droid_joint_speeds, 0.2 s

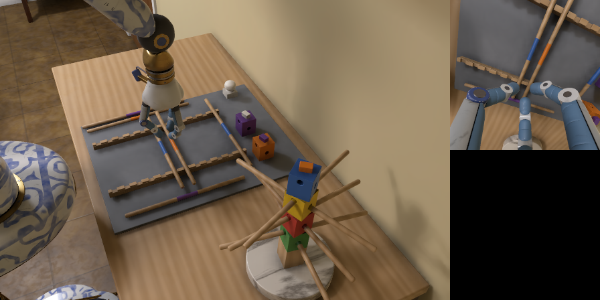R joints -23 25 -16 116 10 41 9, 462 70 129, 0 0 -100, 99 -14 0, 18, tips 0 -18 146, 15 9 145, -13 8 145. Torso joints 573. Base. Camera 272 -706 807, 29 67 -68, 92 -40 0

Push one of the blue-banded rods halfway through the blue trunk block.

[-0.26, 0.45, 0.10, -0.05, 0.22, -0.38, -0.22, 0.88, 0.000, 0.000, 0.000, 0.000, 0.000, 0.000, 0.000, 0.000, 0.000, 0.005, 0.000, 0.000, 0.00]
